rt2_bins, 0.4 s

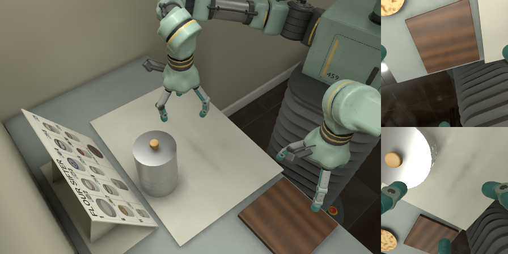R 482 -314 1152, 0 0 -100, -98 22 0, 100, tips 0 -58 147, 50 29 147, -50 29 147. L 449 52 1140, 0 0 -100, 0 -100 0, 142, tips 0 82 147, 71 -41 147, -71 -41 147. Base. Camera 942 74 1795, -50 -39 -77, -62 78 1

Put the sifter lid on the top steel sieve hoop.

1 128 128 128 128 128 128 75 128 128 128 128 128 128 128 128 128 128 128 128 128 128 128 0 128 128 128 128 128 128 128 128 128 128 128 128
